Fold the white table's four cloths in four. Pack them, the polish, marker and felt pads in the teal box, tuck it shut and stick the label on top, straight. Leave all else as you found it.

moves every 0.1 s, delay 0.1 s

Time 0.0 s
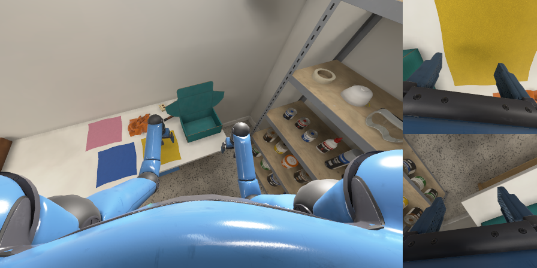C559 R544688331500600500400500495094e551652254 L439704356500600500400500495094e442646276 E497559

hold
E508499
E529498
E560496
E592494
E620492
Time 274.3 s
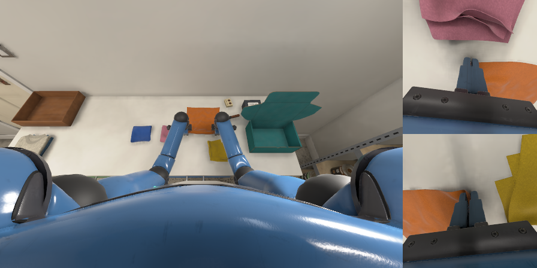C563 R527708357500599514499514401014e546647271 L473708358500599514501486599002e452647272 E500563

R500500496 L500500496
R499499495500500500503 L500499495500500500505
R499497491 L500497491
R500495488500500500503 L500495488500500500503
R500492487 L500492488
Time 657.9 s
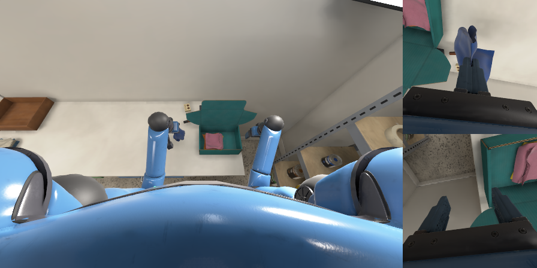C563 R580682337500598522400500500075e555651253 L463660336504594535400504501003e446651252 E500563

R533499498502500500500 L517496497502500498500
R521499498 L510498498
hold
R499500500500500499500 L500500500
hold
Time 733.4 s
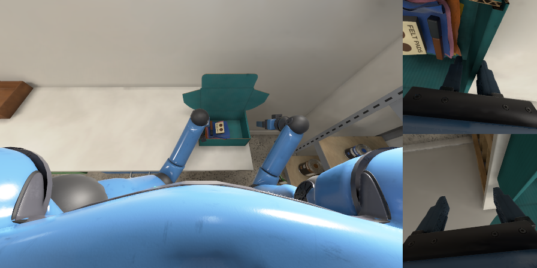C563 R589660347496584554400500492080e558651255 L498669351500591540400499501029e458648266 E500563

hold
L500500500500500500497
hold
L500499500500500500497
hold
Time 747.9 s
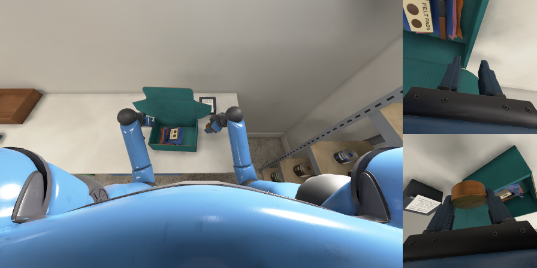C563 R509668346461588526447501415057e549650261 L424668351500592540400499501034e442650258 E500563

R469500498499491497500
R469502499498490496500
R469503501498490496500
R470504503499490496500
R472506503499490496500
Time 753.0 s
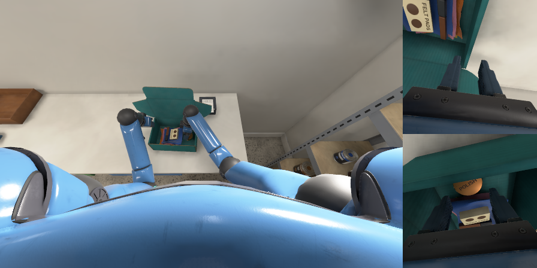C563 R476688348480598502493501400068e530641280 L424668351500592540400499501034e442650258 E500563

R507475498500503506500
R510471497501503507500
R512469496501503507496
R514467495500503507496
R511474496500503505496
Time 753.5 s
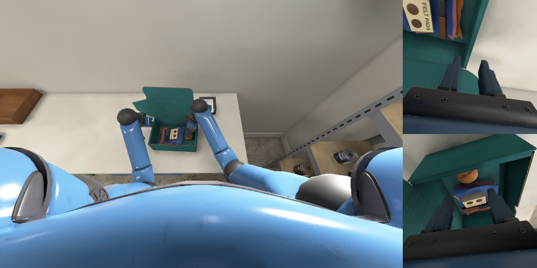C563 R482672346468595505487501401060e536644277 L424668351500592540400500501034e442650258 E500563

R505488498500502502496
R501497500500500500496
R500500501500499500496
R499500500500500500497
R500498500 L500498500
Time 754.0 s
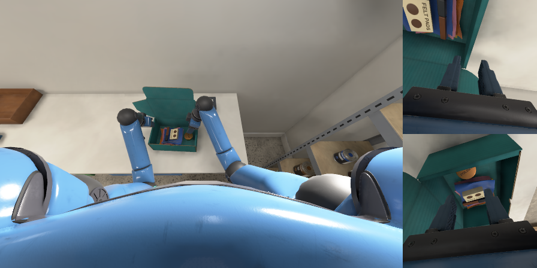C563 R483669346466594505486501401051e537644277 L424668351500592540400500501034e442650258 E500563

R500492500e500491500 L500491500e500492499
R500483500e500482500 L500483500e500482499
R500476500e500478501 L500477500e500478500
R500474499e499478502 L500474499e500479501
R500475499e499479502 L500474499e500479501
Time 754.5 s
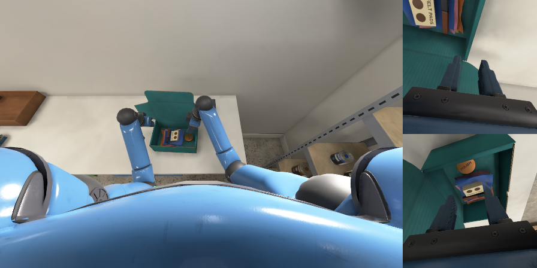C563 R483668346466594506486501401051e536645277 L424667351500592540400499501034e442651259 E500563

R500478500e500479501 L500478500e500480500
R500481500e500480500 L500481500e500480499
R500486500e501481499 L500485500e501480497
R500493500e501487498 L500493500e501487496
hold
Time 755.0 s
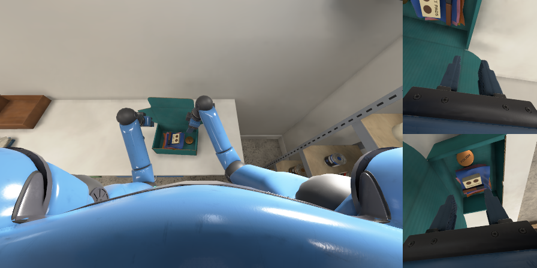C563 R483669346466594505486501401051e536645277 L424668351500591540400499501034e442651259 E500563

hold
hold
R500499500
hold
R502499499
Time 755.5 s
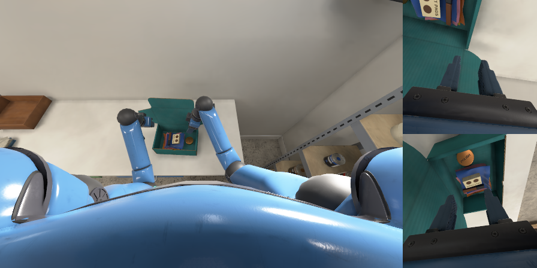C563 R483669346466594505486501401051e536644277 L424669351500592540400499501034e442650258 E500563

R504499499 B500502500
R505500500 B500505500
R506500500 B500507500
R508500500 B500509500
R510500500 L499500500 B500511501
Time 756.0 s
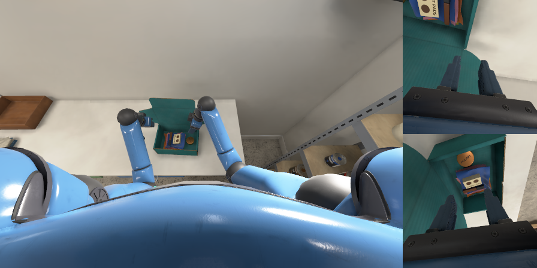C563 R485669346466594506486501401051e537644276 L424668351500592540400499501034e442650258 E500563

R512500500 B500512501
R513500500 B500513500
R514499499 B500514500
R515499500 B500515500
R515500500 B500515500
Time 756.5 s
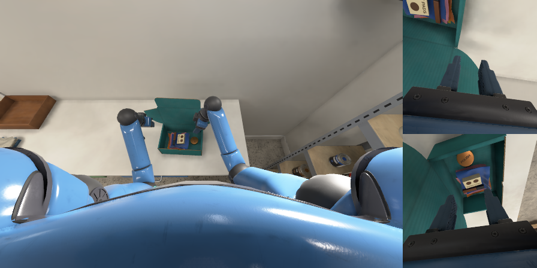C563 R493669346466594506486501401051e541645275 L424668351500592540400499501034e442650258 E500563

R516500500 B500515500
R516500500 B500515501
R516500500 B500515501
R515499500 B500515500
R514499500 B500514500
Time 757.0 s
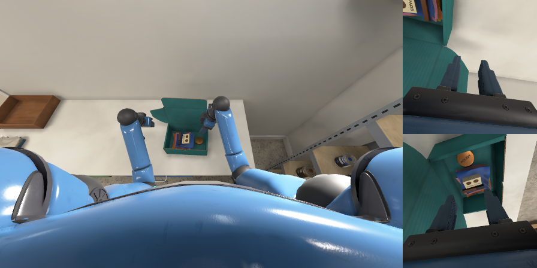C563 R502669346466594505486501401051e544646273 L424668351500592540400500501034e443650258 E500563

R512500499 B500512500
R511500499 B500511501
R510500500 B500509500
R508500500 B500507500
R506500500 B500505500
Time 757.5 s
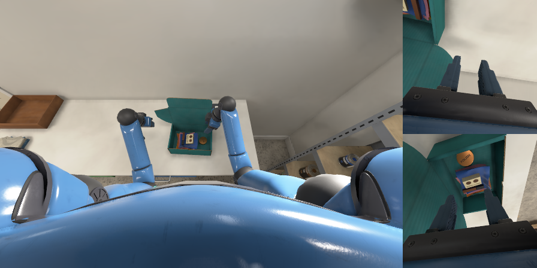C563 R508669345467594505486501401051e546647272 L424668351500592540400500501034e442650258 E500563

R504499500 B500504500
R502499500
hold
hold
hold
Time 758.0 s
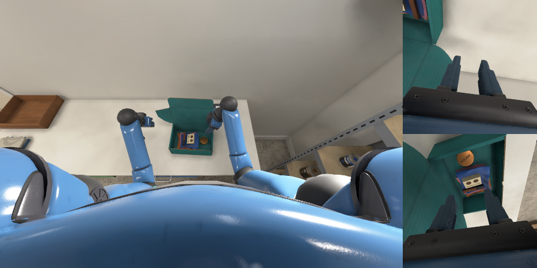C563 R509669345466594505486501401051e546647272 L424668351500592540400500501034e442650258 E500563

hold
hold
hold
hold
R504498497498507502500 L500499500501502500500
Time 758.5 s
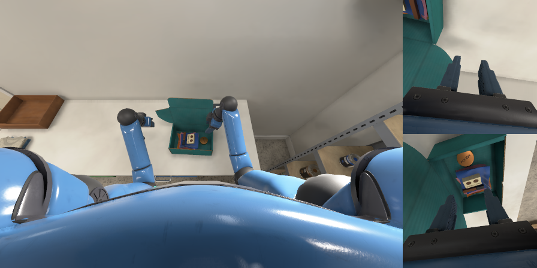C563 R509669345466594505486501401051e546647272 L424668351500592540400499501034e442650258 E500563

R508497494497514504497 L500499500502505499500
R510496494496516505500 L500499500503506499500
R510496494496516505500 L499499500503506500500
R509496495496516505500 L499499501503505500500
R508496496496516505500 L499499501503505499500
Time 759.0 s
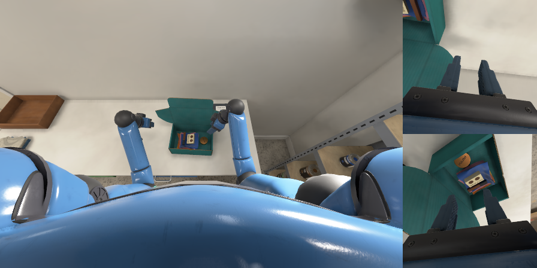C563 R514667343460591510458492410048e549649266 L424668352505589544401500511034e442651257 E500563

R508495497496516505500 L499499500503506499500
R509496496496516505500 L499499500503506499500
R508496497496516505497 L499499501503505499500
R508495498496516505500 L499499500502505500500
R508495498496516505500 L499499500502506500500
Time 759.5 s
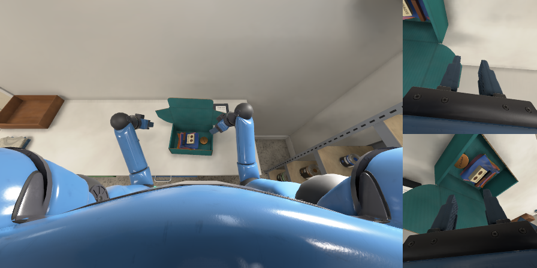C563 R518665341456588516436481426048e551650262 L423668352511587548402501520034e441651256 E500563

R508495498496516504500 L499499500503506499500
R508495499496516504500 L499499500503505499500
R508495499496516505500 L499500500503505499500
R507495499496516505500 L499500501503506499500
R507495499496516505497 L499499500503506500500
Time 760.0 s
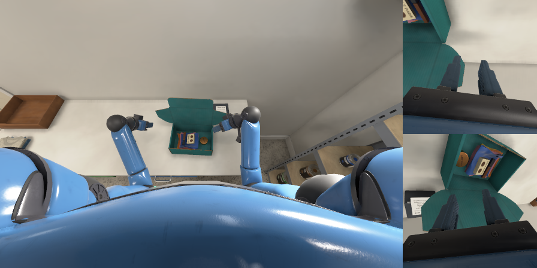C563 R522662340454586523419470450045e552650257 L423668352518584551405501531034e441651255 E500563

R507495500496516505500 L499499500502506500500
R507495501496516505496 L498500500502505499500
R507495501496516505500 L498499501503505499500
R507494501496515505497 L499499500503506499500
R506494500495514506500 L499499500503507499500
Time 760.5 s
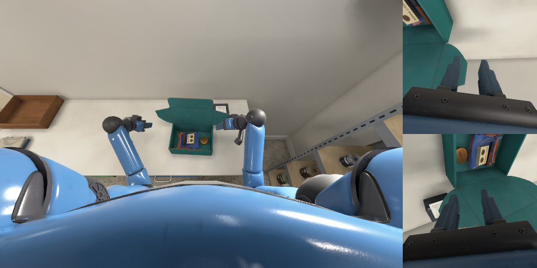C563 R526659340454583531411458480039e553651254 L422667352524581553409500541034e440651255 E500563

R506494500493512507500 L499499501503507498500
R506494501492511508500 L498500501503507497500
R506493503492511509500 L498500502503507497500
R506493503492511509500 L498499503503507498500
R506493503492511508497 L498499502503507498500
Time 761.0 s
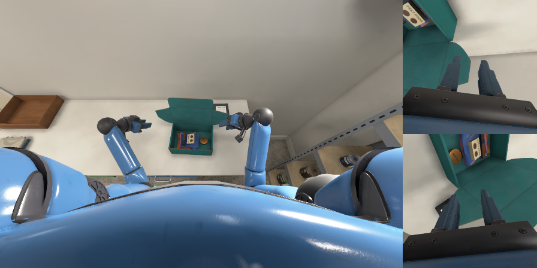C563 R530656341449580531417444507039e553651255 L421667353535577553415501553034e439650257 E500563

R506493504492511508497 L497500502503508497500
R505493504493510508497 L497500503503507497500
R503496503496506505500 L498500502502504499500
R501499501498502501497
L500499500500500500500
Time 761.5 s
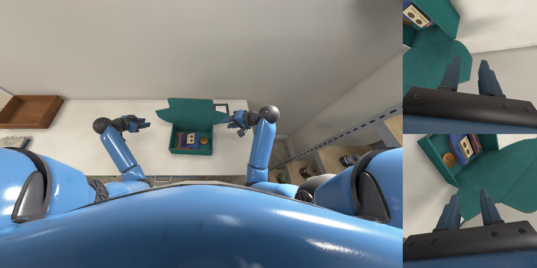C563 R532653343444577531427437526036e555650258 L420667354544573553422501563034e436650260 E500563

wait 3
R500499500
hold
L499500500
hold
hold
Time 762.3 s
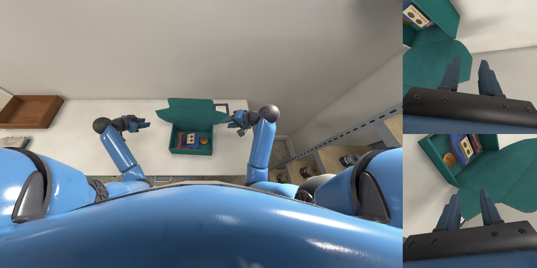C563 R532653343444577530427437527036e555650258 L420667354544573553422502563034e436650260 E500563

hold
R502496502497505504500 L499500501501503499500
R504493505494510507500 L498500503503507498500
R505492506492511508500 L498500504503508497500
R504493507492511509500 L498500505503507497500
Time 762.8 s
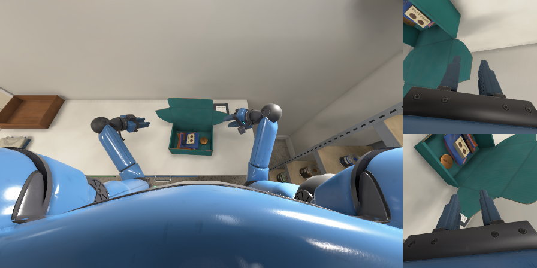C563 R533651344442575531434434537036e555650260 L419667355549571551426501568034e434649262 E500563

R504493507492511509500 L498500505503507497500
R504492507492511508500 L498500504503508497500
R503492507492512508500 L499499504503508498500
R502493507492512509497 L500500504503507498500
R501494507492511509500 L500500505503507497500
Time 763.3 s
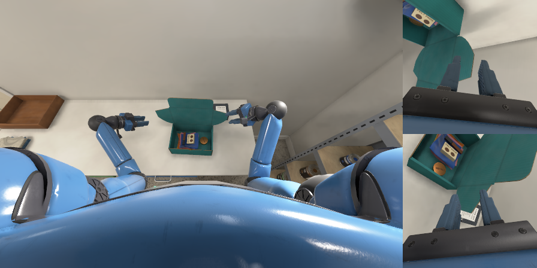C563 R535647348437570533457433560036e557649263 L418667358559565547437501578034e430648267 E500563

R501494507492510508500 L500500505503508497500
R500494507490509506500 L501499505503509497500
R499495507487507505500 L502500506502509496500
R498496509486505505500 L502500508501510496500
R498496510486505505500 L502500509501510496500
